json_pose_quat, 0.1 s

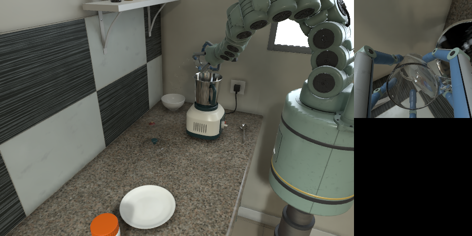R 541 -342 373, 56 -71 -42, 67 69 -28, 68, tips 0 -41 191, 38 -12 191, 23 32 191, -24 32 191, -38 -12 191. Camera 171 865 738, 34 -81 -48, -92 -39 0
{"arm": {"position": [0.541, -0.342, 0.373], "rotation": [0.443, 0.244, 0.805, -0.309], "gripper": 0.068, "thumb": [0.000, -0.041, 0.191], "index": [0.038, -0.012, 0.191], "middle": [0.023, 0.032, 0.191], "ring": [-0.024, 0.032, 0.191], "little": [-0.038, -0.012, 0.191]}}

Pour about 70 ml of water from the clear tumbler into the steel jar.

{"arm": {"position": [0.540, -0.340, 0.374], "rotation": [0.465, 0.241, 0.788, -0.322], "gripper": 0.053, "thumb": [0.000, -0.016, 0.184], "index": [0.006, -0.002, 0.182], "middle": [0.004, 0.006, 0.181], "ring": [-0.005, 0.007, 0.181], "little": [-0.006, -0.002, 0.181]}}
